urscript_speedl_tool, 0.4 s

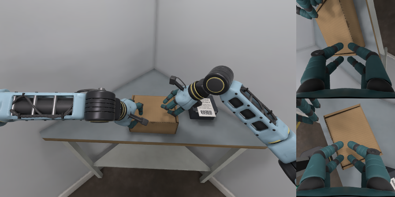R 80 428 355, -53 81 24, 40 -2 92, 8, tips 19 -12 131, 19 12 131, -19 12 131, -19 -12 131. L -51 430 316, 27 82 51, -39 57 -72, 8, tips 19 12 131, 19 -12 131, -19 -12 131, -19 12 131. Base. Head 3 47. Camera 600, 0 73 68, 100 0 0

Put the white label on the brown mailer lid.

speedl(in_tool([-0.006, 0.002, -0.032, 0.00, 0.00, 0.00]), a=5) # right
rq_move(236) # right
set_thumb([0.000, 0.000, 0.000]) # right
set_index([0.000, 0.000, 0.000]) # right
set_middle([0.000, 0.000, 0.000]) # right
set_ring([0.000, 0.000, 0.000]) # right
speedl(in_tool([0.001, 0.000, 0.000, 0.00, 0.00, 0.00]), a=5) # left
rq_move(235) # left
set_thumb([0.000, 0.000, 0.000]) # left
set_index([0.000, 0.000, 0.000]) # left
set_middle([0.000, 0.000, 0.000]) # left
set_ring([0.000, 0.000, 0.000]) # left
set_base([0.000, 0.000, 0.000])
set_head([0.00, 0.00])
